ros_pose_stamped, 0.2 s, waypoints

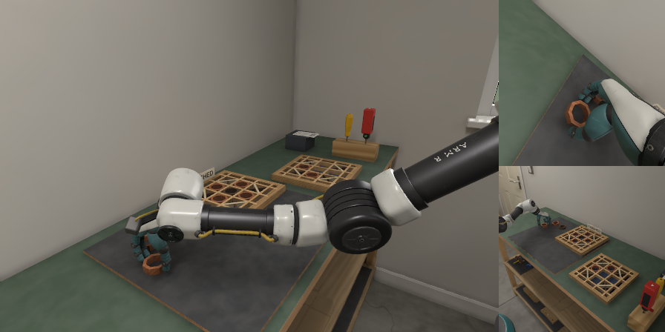R 589 -519 30, 0 0 -100, 69 -72 0, 60, tips 15 9 125, 24 85 126, 6 85 126, -10 40 66, -21 39 59. Base. Camera 485 63 469, -19 -91 -36, -98 22 -2
pose: {position: {x: 0.5893, y: -0.5191, z: 0.0297}, orientation: {x: 0.928, y: 0.373, z: 0.000, w: 0.000}}
gripper: {position: 0.0603}
thumb: {thumb_x: 0.0152, thumb_y: 0.0094, thumb_z: 0.1247}
index: {index_x: 0.0237, index_y: 0.0847, index_z: 0.1256}
middle: {middle_x: 0.0062, middle_y: 0.0847, middle_z: 0.1256}
ring: {ring_x: -0.0099, ring_y: 0.0400, ring_z: 0.0661}
little: {little_x: -0.0212, little_y: 0.0393, little_z: 0.0592}
base: {forward: 0.0000, left: 0.0000, turn_left: 0.000}

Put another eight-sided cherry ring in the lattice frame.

pose: {position: {x: 0.5893, y: -0.5192, z: 0.0297}, orientation: {x: 0.926, y: 0.377, z: 0.002, w: 0.001}}
gripper: {position: 0.0352}
thumb: {thumb_x: 0.0169, thumb_y: 0.0218, thumb_z: 0.1248}
index: {index_x: 0.0213, index_y: 0.0729, index_z: 0.1257}
middle: {middle_x: 0.0036, middle_y: 0.0743, middle_z: 0.1256}
ring: {ring_x: -0.0099, ring_y: 0.0400, ring_z: 0.0658}
little: {little_x: -0.0213, little_y: 0.0398, little_z: 0.0588}
base: {forward: -0.0001, left: 0.0000, turn_left: 0.000}
